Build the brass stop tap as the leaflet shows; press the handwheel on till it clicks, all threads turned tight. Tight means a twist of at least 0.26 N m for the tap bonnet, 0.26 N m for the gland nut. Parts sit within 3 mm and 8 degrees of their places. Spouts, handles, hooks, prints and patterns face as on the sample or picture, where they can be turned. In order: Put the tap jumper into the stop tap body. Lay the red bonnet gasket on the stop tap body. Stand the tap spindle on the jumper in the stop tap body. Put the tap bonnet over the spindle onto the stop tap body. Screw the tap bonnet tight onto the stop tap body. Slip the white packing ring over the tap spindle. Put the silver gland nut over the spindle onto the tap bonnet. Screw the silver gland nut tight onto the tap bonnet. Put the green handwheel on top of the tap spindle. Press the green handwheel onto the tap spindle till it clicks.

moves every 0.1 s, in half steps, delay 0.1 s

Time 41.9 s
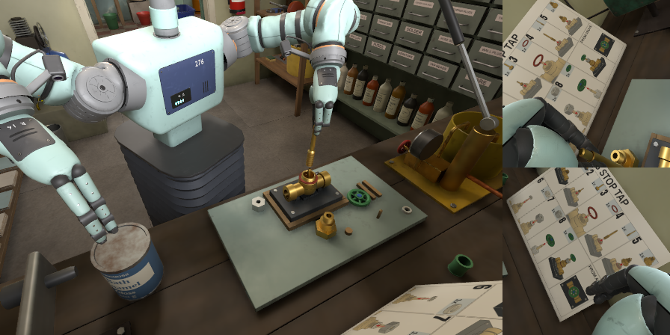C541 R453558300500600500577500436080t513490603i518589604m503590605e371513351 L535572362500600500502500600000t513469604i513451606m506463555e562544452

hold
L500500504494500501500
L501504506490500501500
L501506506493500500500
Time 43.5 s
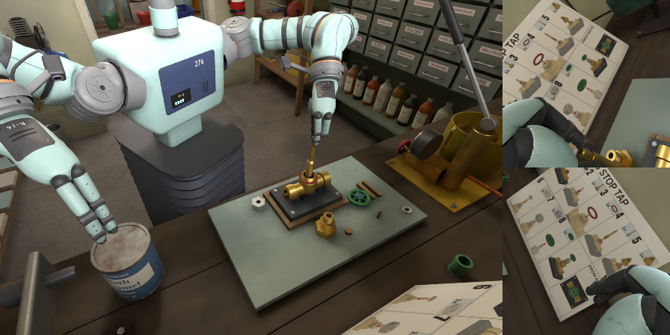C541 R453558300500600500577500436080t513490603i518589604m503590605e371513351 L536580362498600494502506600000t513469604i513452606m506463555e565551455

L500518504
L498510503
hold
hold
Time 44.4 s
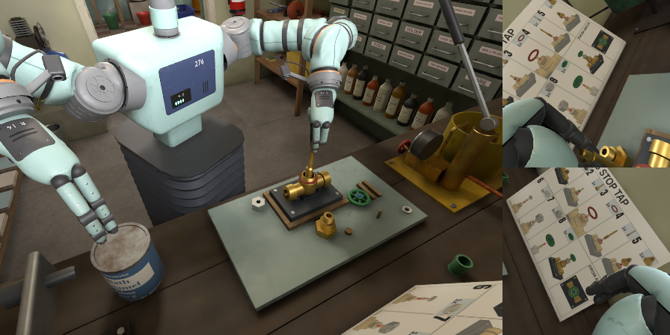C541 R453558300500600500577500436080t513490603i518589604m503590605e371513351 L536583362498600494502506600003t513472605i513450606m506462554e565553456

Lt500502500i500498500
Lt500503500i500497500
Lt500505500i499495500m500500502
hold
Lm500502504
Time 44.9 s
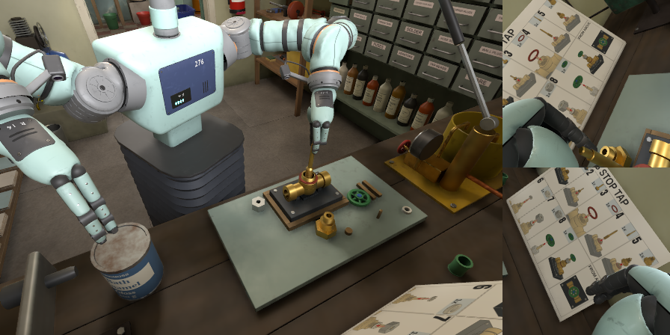C541 R453558300500600500577500436080t513490603i518589604m503590605e371513351 L536583362498600494502506600009t512476605i513446606m506462556e565553456

Lm500500503
Lm500500502
Lm500500502
L501492503
L501484503501500498500m500500502
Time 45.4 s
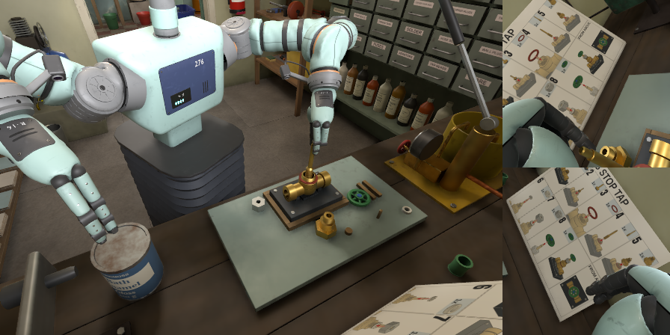C541 R453558300500600500577500436080t513490603i518589604m503590605e371513351 L536583362498600494502506600010t512477605i512445606m506463559e565552456

L498472503504500498500
L498460503507500500500m499500502
L499458502507500500500
L499468502506500499500m500500502
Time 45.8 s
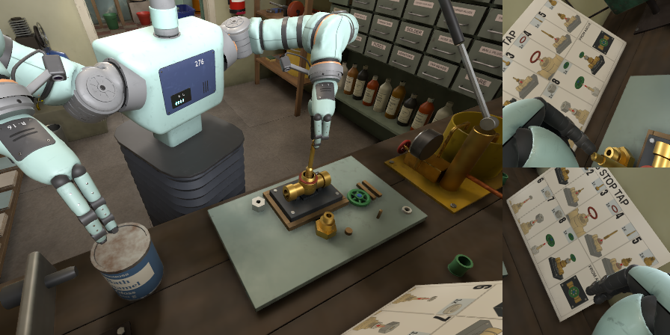C541 R453558300500600500577500436080t513490603i518589604m503590605e371513351 L536577362499600498502502600010t512477605i513445606m505463561e563547454

L501480503
Lm500500501
L500496504
hold
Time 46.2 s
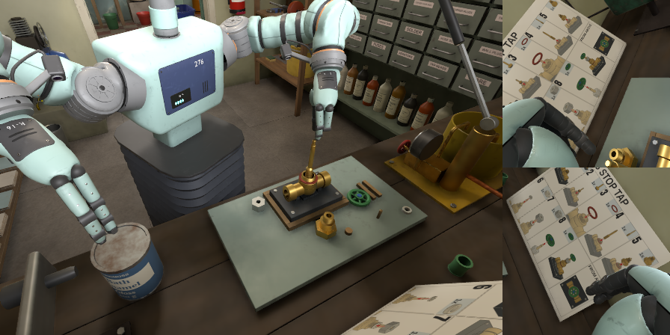C541 R453558300500600500577500436080t513490603i518589604m503590605e371513351 L535574362500600500502500600010t512477605i513445606m505464562e563545453

hold
Lt500501500i500498500
Lt500508501i500490501m500499509
Lt500520501i503478501m499489528
Lt500528500i506472500m499464540
Lt500526498i504478498m499455532
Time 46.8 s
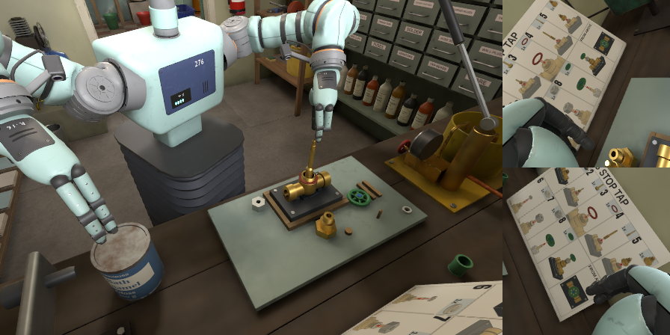C541 R453558300500600500577500436080t513490603i518589604m503590605e371513351 L535574362500600500502500600032t512489606i514429607m504460582e563545453

Li505487497m501458514
Lm501476502
Lm501489499
Li501497499m501496500
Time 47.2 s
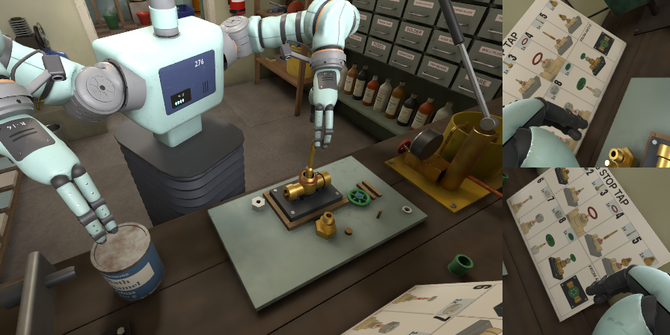C541 R453558300500600500577500436080t513490603i518589604m503590605e371513351 L535574362500600500502500600081t512509604i519414605m505413605e563545453

hold
hold
L503494495500502500500t500492501i500504500m500505500
L507492485500506500500t500486501i500510500m500511500
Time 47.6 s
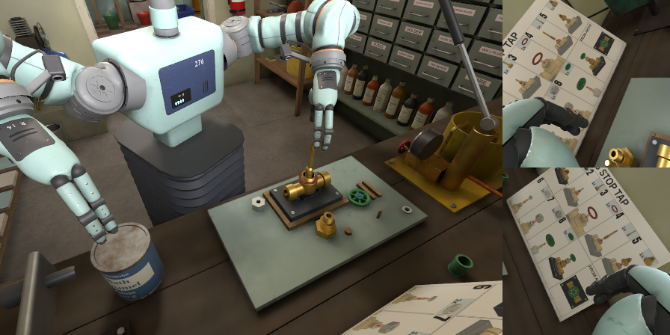C541 R453558300500600500577500436080t513490603i518589604m503590605e371513351 L536574362500600500502500600081t512510603i520412605m505411605e563545452

L510494469500514500500t500485501i500511500m500512500
L515500453498522499500t500488500m500512500
L516518449498528499500t500489500i500508499m500512500
L516540451498532499500t500494500i500510500m500511500
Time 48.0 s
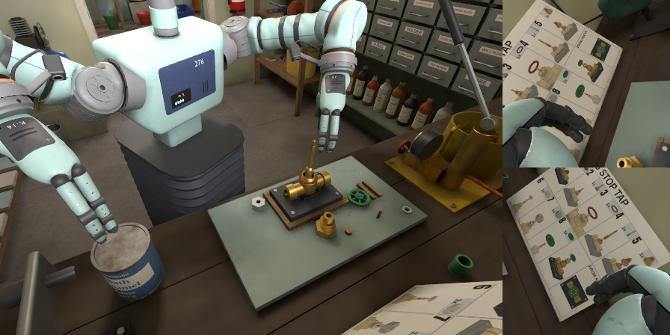C541 R453558300500600500577500436080t513490603i518589604m503590605e371513351 L538574353500600500515500599056t512493605i520425605m505425605e560549444

L514566459498534499500t500495500i500505500m500505500
L512582470498534499500i500505500m500504500
L510588476498534499500t500496500i500501500m500501500
L508586476498532499500t500499500i500502500m500502500
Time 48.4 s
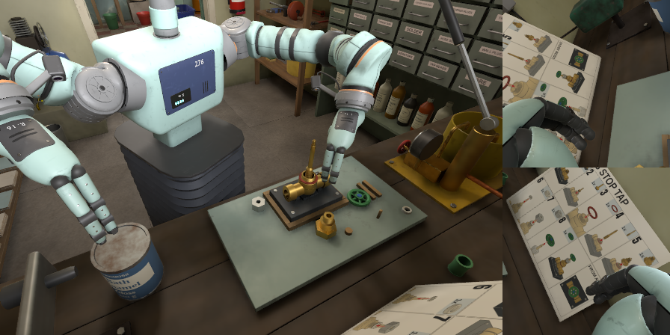C541 R453558300500600500577500436080t513490603i518589604m503590605e371513351 L541590344500600500540500591042t512487605i520433605m505433605e556563435

L506574480498528499500t500498500i500502500m500502500
L505560484500522500500t500501500i500501500m500501500
L504538490499514497500
L500520496499508497500
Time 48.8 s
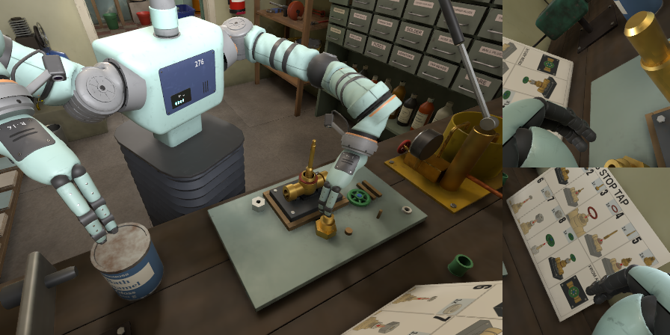C541 R453558300500600500577500436080t513490603i518589604m503590605e371513351 L543606339499600500558500582039t512486605i520434605m505435605e550571429

L500508500500504500500
hold
hold
hold
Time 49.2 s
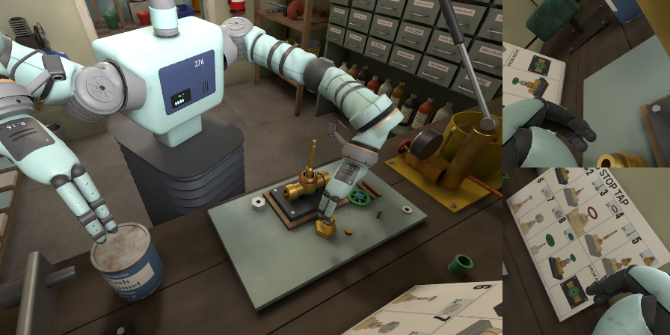C541 R453558300500600500577500436080t513490603i518589604m503590605e371513351 L543608339500600500560500580040t512487605i520434605m505435605e549571428

hold
hold
L501494503
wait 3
L498502503
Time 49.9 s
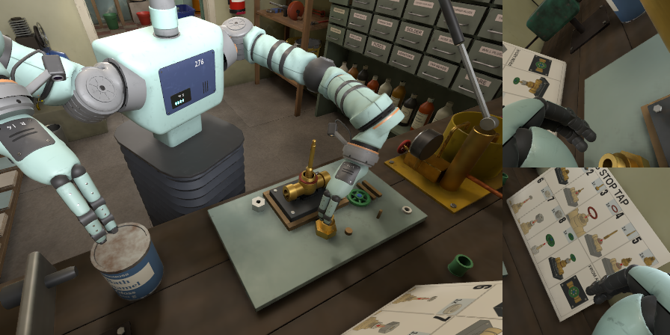C541 R453558300500600500577500436080t513490603i518589604m503590605e371513351 L543608339500600500560500580040t512487605i520434605m505435605e549571427

L498508503
L500516504
L500520504
L501516503
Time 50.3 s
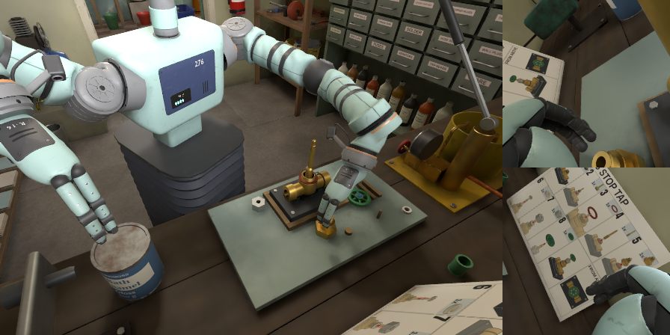C541 R453558300500600500577500436080t513490603i518589604m503590605e371513351 L543611339500600500560500580040t512487605i520434605m505435605e549573428

L501510503
L498504503
hold
hold
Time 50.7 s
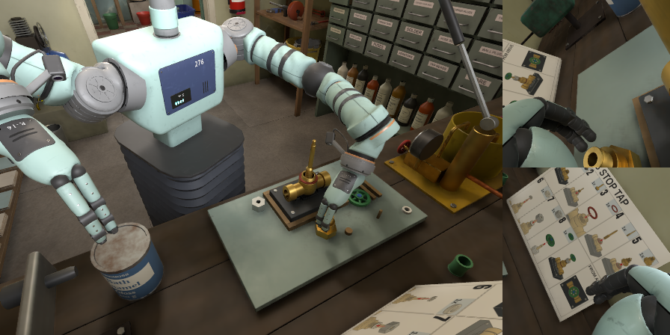C541 R453558300500600500577500436080t513490603i518589604m503590605e371513351 L543613339500600500560500580040t512487605i520434605m505435605e549574428

Lt500497500i500503500m500503500
Lt500495500i500505500m500505500
Lm500505500
Lt500495500i500505500m500505500
Lt500495500i500505500m500505500
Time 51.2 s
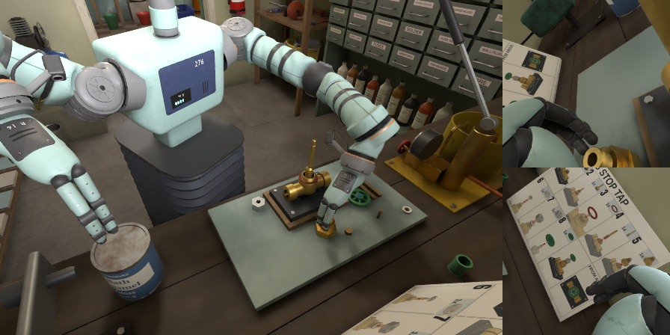C541 R453558300500600500577500436080t513490603i518589604m503590605e371513351 L543613339500600500560500580030t513482605i520440605m505440605e549574428

Lt500495500i500505500m500505500
Lt500495500i500505500m500505500
Lt500495500i500505500m500505500
Lt500495500i500505500m500505500
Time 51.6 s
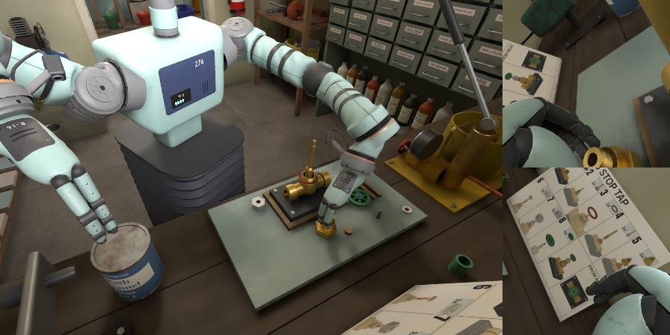C541 R453558300500600500577500436080t513490603i518589604m503590605e371513351 L543613339500600500560500580019t513477605i520446605m505446605e549574428

Lt500500499i500505500m500505500
Lt500496499i500501499m500502499
Lt501492498i500502499m500503498
Lt501486497i500503499m500504498
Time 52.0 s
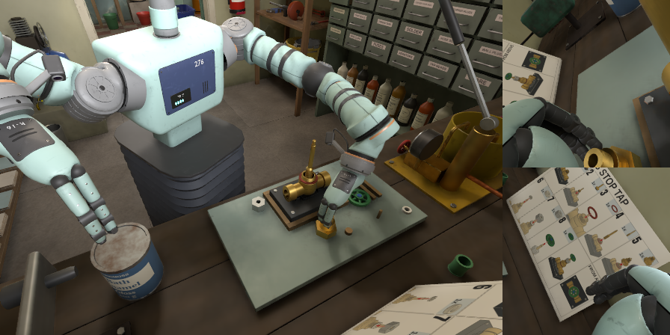C541 R453558300500600500577500436080t513490603i518589604m503590605e371513351 L543613339500600500560500580017t513477605i520448605m505448605e549574428

Li499504499m500504498
Li499505499m500506498
Li499506498
hold
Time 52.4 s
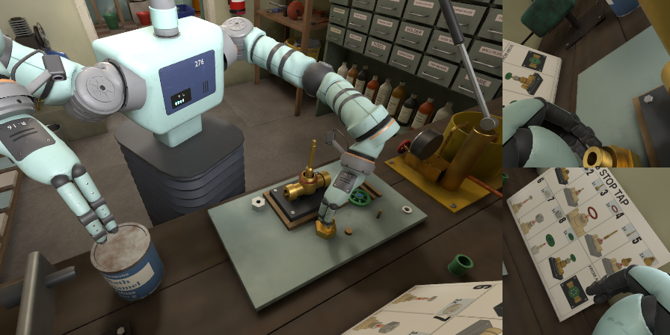C541 R453558300500600500577500436080t513490603i518589604m503590605e371513351 L543613339500600500560500580015t513475605i520447605m506448606e549574428

hold
L500488504
L500476504
L499456506498498499500
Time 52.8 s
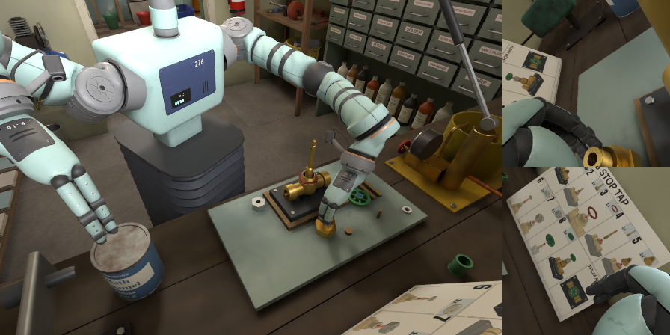C541 R453558300500600500577500436080t513490603i518589604m503590605e371513351 L543611339500600500560500580015t513475605i520448605m506448606e549573428

L497436512498496499500
L496422518500494500500
L492416521500492500500
L492414521500490500500
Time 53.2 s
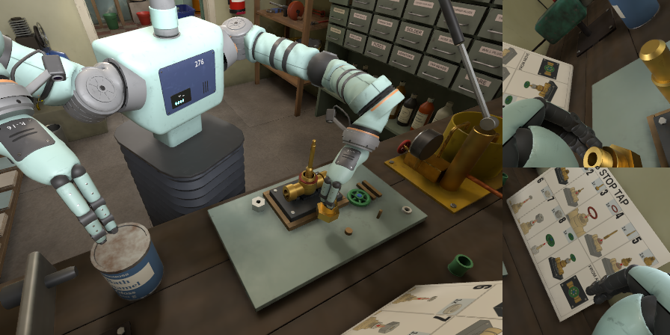C541 R453558300500600500577500436080t513490603i518589604m503590605e371513351 L542596341501600500556500583015t513475605i520448605m506448606e553566431

L493414522500490500500e513448513
L493414522502490501500e509448515
L493416522501490503500e506452513
L493414522499490502500e504450509
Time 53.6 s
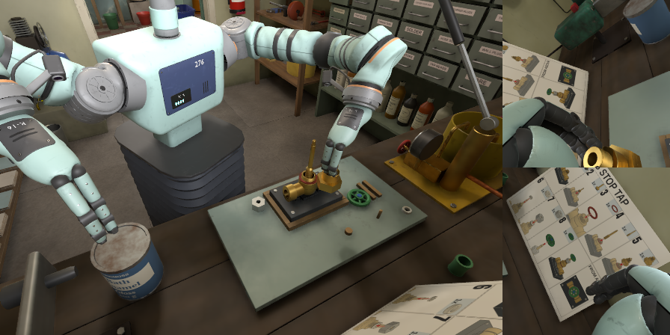C541 R453558300500600500577500436080t513490603i518589604m503590605e371513351 L541578345500600500549500587015t513475605i520448605m506448606e556555435

L492416524500490500500e501450513
L488428535500488500500e507456526
L483444546500488500500
L482472555500490500500
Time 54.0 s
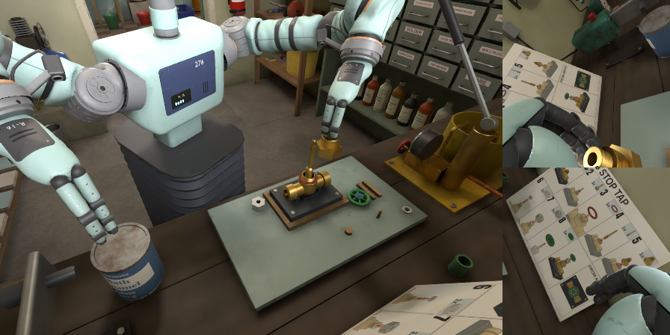C541 R453558300500600500577500436080t513490603i518589604m503590605e371513351 L538562352501600500541500591015t513475605i520448605m506448606e558545441

L484498556500492500500
L487508544502494501500
L490508527502496501500
L494504513
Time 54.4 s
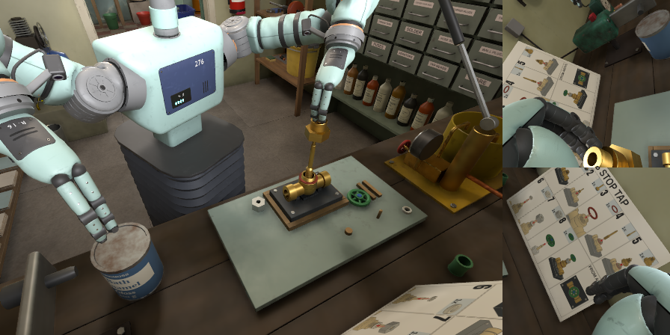C541 R453558300500600500577500436080t513490603i518589604m503590605e371513351 L535564361501600500536500593015t513475605i520448605m506448606e561545449

hold
hold
hold
L501502503
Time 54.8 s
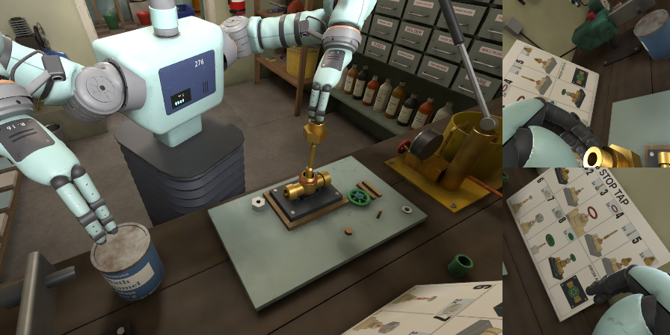C541 R453558300500600500577500436080t513490603i518589604m503590605e371513351 L535564361501600500536500593015t513475605i520448605m506448606e561545449

L501510503498500499500
L500516504
L500520504t502488497m499506497
L501520503
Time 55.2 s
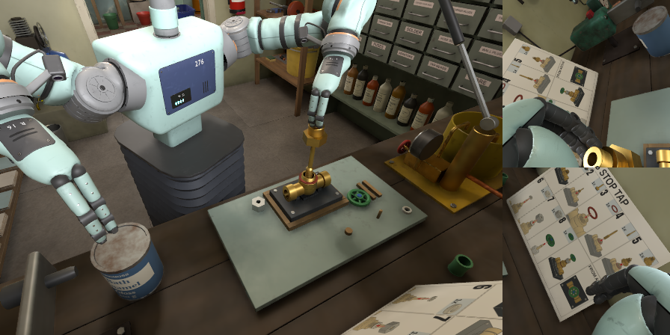C541 R453558300500600500577500436080t513490603i518589604m503590605e371513351 L535568361501600500536500593015t513475605i520448605m506448606e562547450

L501520503
L500520504
L500520504
L500522504
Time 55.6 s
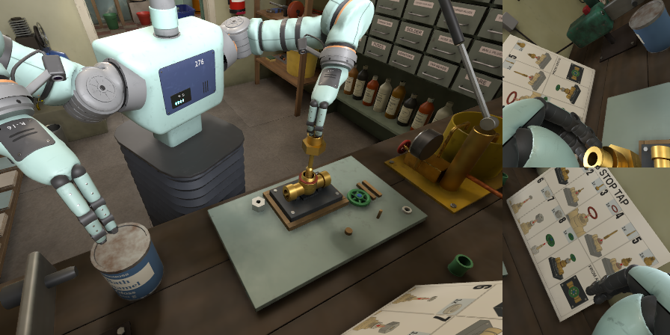C541 R453558300500600500577500436080t513490603i518589604m503590605e371513351 L535573361501600500536500593015t514475605i520448605m505448605e563550450

L498520503
L499516502
L501514503
L500506504
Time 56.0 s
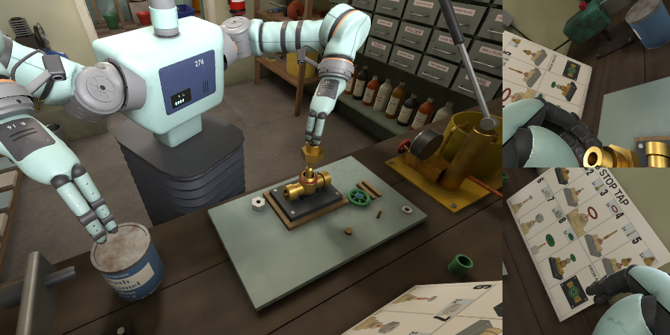C541 R453558300500600500577500436080t513490603i518589604m503590605e371513351 L535578361501600500536500593015t514475605i520448605m505448605e563553451

hold
hold
L501502503500492500500
L501508503500484500500
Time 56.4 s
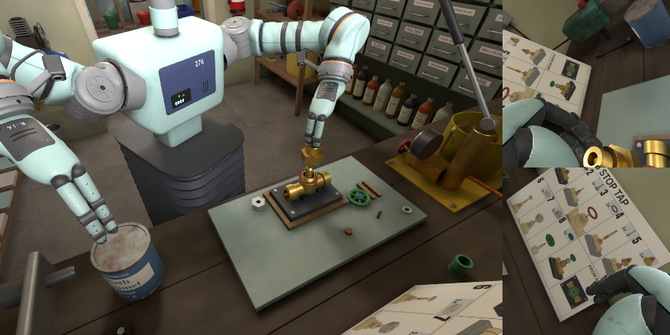C541 R453558300500600500577500436080t513490603i518589604m503590605e371513351 L535579361501600500534500594015t514475605i520448605m505448605e563554451

L500514504500474500500
L500520504500468500500t500488496
L500520504501466503500
L501520506501464503500
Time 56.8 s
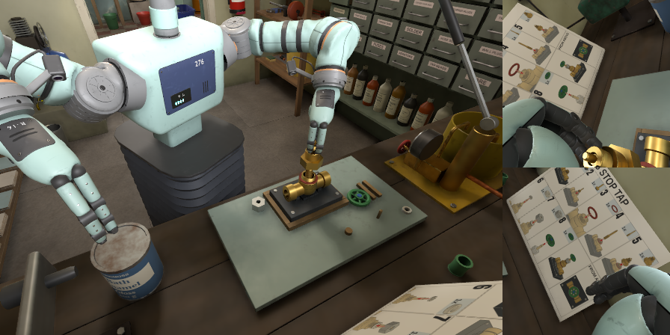C541 R453558300500600500577500436080t513490603i518589604m503590605e371513351 L535584362500600501512499599014t513475605i520448605m505448605e564553452

L501522506500464500500
L500522504500466500500
L500518504502476501500
L500514504500486500500
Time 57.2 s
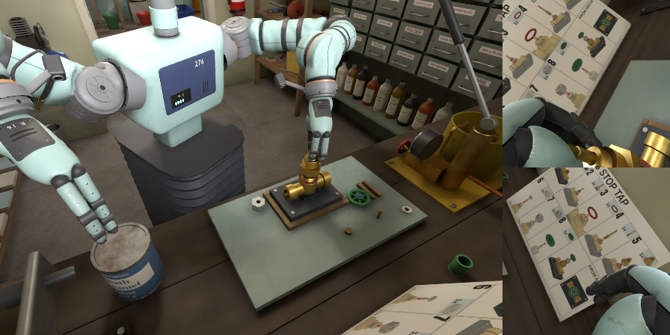C541 R453558300500600500577500436080t513490603i518589604m503590605e371513351 L535589362499600501488499599014t513475604i520448605m505448605e564552452

L500512504500492500500
L500510504
L498504503
hold
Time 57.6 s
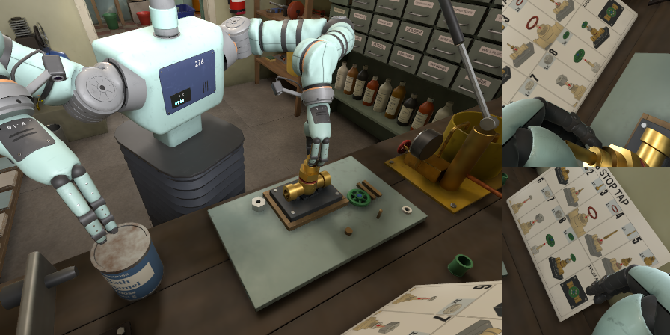C541 R453558300500600500577500436080t513490603i518589604m503590605e371513351 L535592362499600501484499599015t513475604i520448605m505448605e564553452

hold
L501496503500538500500t501486496i498507498m500506497
L501496503500576500500t502480493i498510497m500509496
L501496503500588500500t502479493m500510496
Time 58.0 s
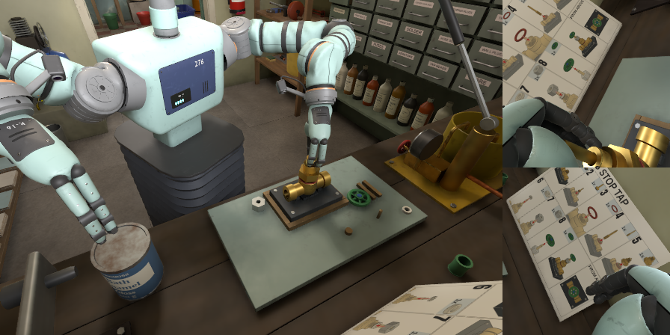C541 R453558300500600500577500436080t513490603i518589604m503590605e371513351 L535592362500600502512498599014t514475604i520448605m505448605e564557453

L499496502500590500500
L499498502500590500500t500480493i498511496
L499498502500590500500
L499498502498590499500
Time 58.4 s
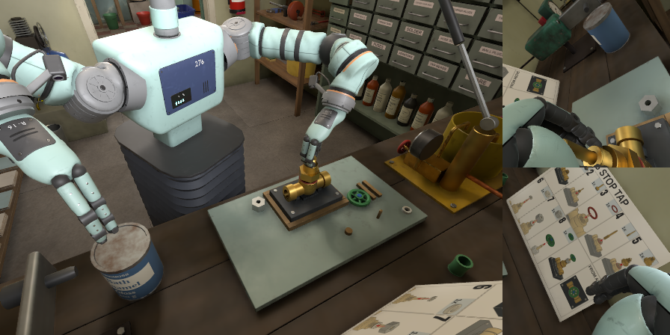C541 R453558300500600500577500436080t513490603i518589604m503590605e371513351 L535592362500600502572498569014t514474605i520448605m505448605e562563446

L498498503498590499500
L498496503500590500500
L499496502500584500500
L499498502499552497500
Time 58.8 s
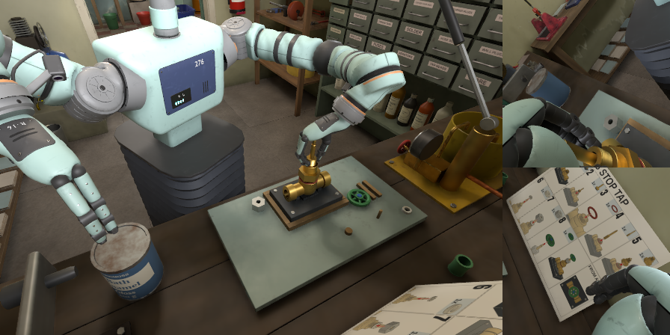C541 R453558300500600500577500436080t513490603i518589604m503590605e371513351 L535592362500600501600500509014t514474605i519448605m505449605e554562432

L498496503499518497500
L500496504t498480492m500509496
hold
hold
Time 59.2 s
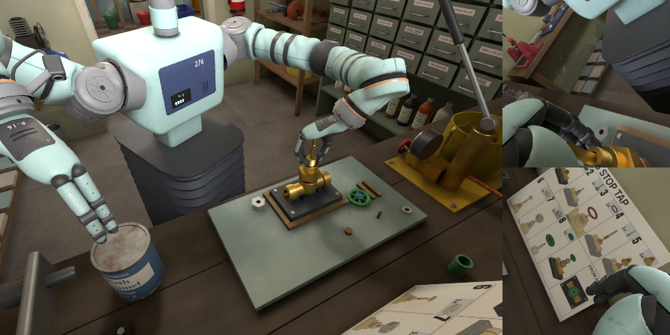C541 R453558300500600500577500436080t513490603i518589604m503590605e371513351 L535592362501600500600499501014t514474605i519448605m505449605e552561430

hold
Lt499490497i499505498m500505498
L501498503501502498500t500500501i500500501m500501500
L501498503501504498500t500501500i500499500m500499500
L501498503500496500500t500501500i500499500m500499500
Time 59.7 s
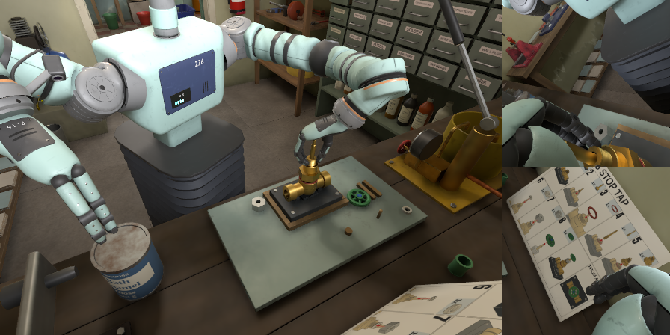C541 R453558300500600500577500436080t513490603i518589604m503590605e371513351 L535592362502600501600498500016t514476605i520446606m506448606e552561429

L500498504500460500500t500501499i500498499m500498499
L501498506500422500500t500502500i500497500m500497500
L501498506497406501500t499504500i500494500m500494500
L500496504497402501500t499503500i500496500
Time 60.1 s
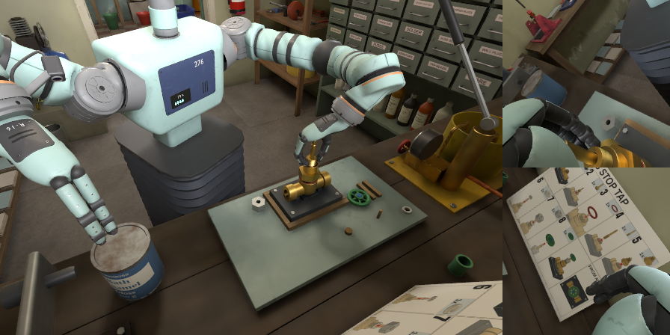C541 R453558300500600500577500436080t513490603i518589604m503590605e371513351 L535592362502600502592498539021t514478605i520444605m506445605e559564441

L500496504499402502500i500498500m500497500
L498498503499404502500
L498498503497404501500t499500500
L498496503497404501500e506460520
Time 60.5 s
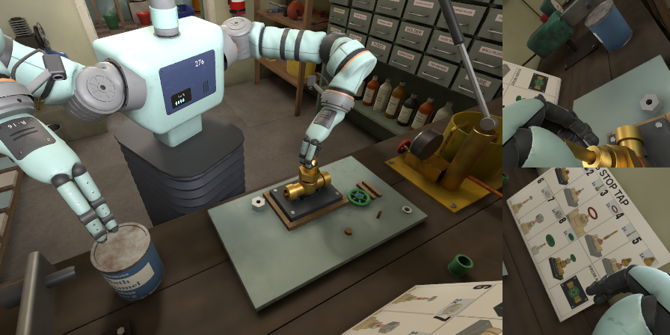C541 R453558300500600500577500436080t513490603i518589604m503590605e371513351 L535592362501600502542498591027t514480605i520441605m506441605e564558453

L501496503499402502500
L501496503500402500500
L499496502498402499500
L499496502498402499500
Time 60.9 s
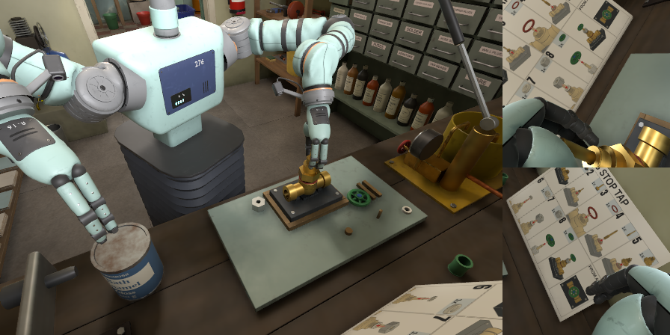C541 R453558300500600500577500436080t513490603i518589604m503590605e371513351 L535592362500600501469499595027t513480605i520441605m506441605e562547449

L499496502500402500500
L499496502500402500500
L499496502500402500500
L498496503501402498500t500496500i500503500m500503500
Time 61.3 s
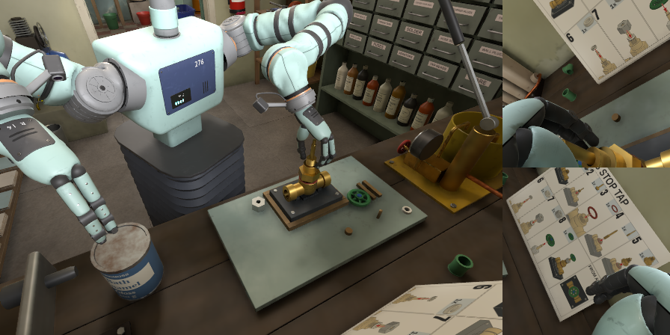C541 R453558300500600500577500436080t513490603i518589604m503590605e371513351 L535592362499600500413499549027t513480605i520441605m506441605e551533436

L498496503501402498500t500494500i500505500m500505500
L498496503501408498500i500505500m500505500
L498496503500444500500t500495500i500505500m500505500
L501496503500482500500t500501500i500505500m500505500
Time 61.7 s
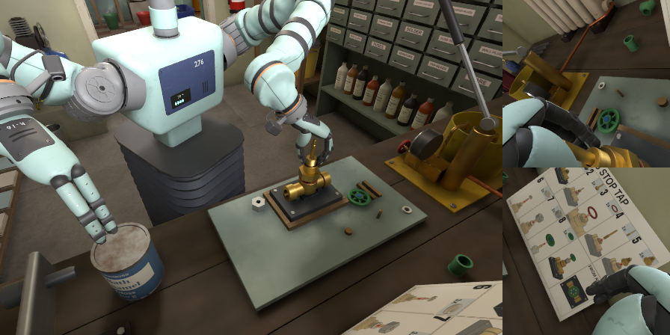C541 R453558300500600500577500436080t513490603i518589604m503590605e371513351 L535592362500600500401500483018t513476605i520445606m506445606e536524425

Lt500499500i500502500m500502500
L500498504500504500500t501491497i500503499m500504498
Lt502481494i499505498m499506497
L498496503500510500500t502477492i499508497m499509496
